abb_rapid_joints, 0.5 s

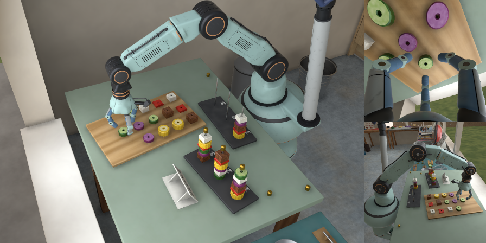R joints 2 33 74 0 64 -32, 568 -23 57, -2 0 -100, 87 50 -1, 61, tips 0 -39 147, 33 19 146, -33 20 146. Torso joints 191. Base. Camera 834 995 1054, -32 -65 -69, -90 43 2
MoveAbsJ [2.3,32.8,73.6,0.4,64.0,-32.4], vmax, fine, tool0;
g_MoveTo 61.2;
Set_thumb [0.0,-38.9,146.6];
Set_index [33.1,18.9,146.4];
Set_middle [-33.5,19.6,146.2];
Set_torso [191.4];
Set_base [0.0,0.0,0.0];

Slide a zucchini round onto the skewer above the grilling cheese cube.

MoveAbsJ [2.6,34.5,71.1,0.3,64.3,-32.6], vmax, fine, tool0;
g_MoveTo 61.7;
Set_index [33.0,19.0,146.2];
Set_middle [-33.4,19.7,146.2];
Set_base [0.0,0.1,0.0];
